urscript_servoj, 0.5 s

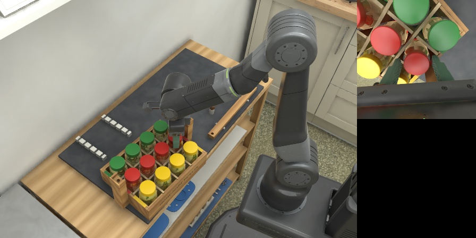R joints -13 24 105 0 51 -16, 443 22 113, 0 0 -100, 48 -88 0, 59. Torso joints 426. Base. Camera 158 679 1056, 25 -59 -77, -91 -42 3
servoj([-0.2294, 0.4135, 1.8305, -0.0034, 0.8963, -0.2715])
rq_move(117)
set_torso([0.426])
set_base([0.000, 0.000, 0.0000])

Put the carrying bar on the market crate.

servoj([-0.1997, 0.2595, 1.7237, -0.0027, 1.1558, -0.3284])
rq_move(137)
